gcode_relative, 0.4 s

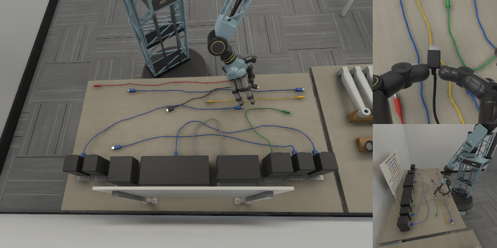R 650 116 88, 56 36 -74, 61 -79 7, 12, tips 0 -20 159, 30 96 176, 0 15 161, -30 93 177. Base. Camera 992 -383 976, -36 14 -92, 53 85 -7

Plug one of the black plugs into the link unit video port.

G91 G1 X54.1 Y-61.5 Z1.7 A0.7 B0.5 C-20.6 S0.0
M100 (thumb) 0.0 6.4 -3.6
M100 (middle) 0.0 -8.5 -6.4
